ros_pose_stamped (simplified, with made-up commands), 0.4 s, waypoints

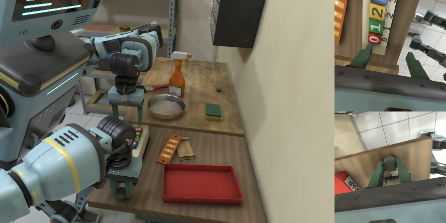R 464 -224 27, 0 -1 -100, -100 -8 0, 28. L 396 12 101, 0 0 -100, -100 -9 0, 75. Base. Camera 655 -587 563, -16 82 -55, 97 22 4
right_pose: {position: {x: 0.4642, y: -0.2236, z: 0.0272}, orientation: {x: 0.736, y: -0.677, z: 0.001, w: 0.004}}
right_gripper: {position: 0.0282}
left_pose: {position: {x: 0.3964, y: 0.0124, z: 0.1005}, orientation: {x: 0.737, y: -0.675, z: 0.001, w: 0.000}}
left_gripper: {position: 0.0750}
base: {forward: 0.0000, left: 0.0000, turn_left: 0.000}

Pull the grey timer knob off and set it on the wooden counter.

right_pose: {position: {x: 0.4642, y: -0.2235, z: 0.0206}, orientation: {x: 0.736, y: -0.677, z: 0.001, w: 0.004}}
right_gripper: {position: 0.0183}
left_pose: {position: {x: 0.3962, y: 0.0125, z: 0.1003}, orientation: {x: 0.737, y: -0.675, z: 0.001, w: 0.000}}
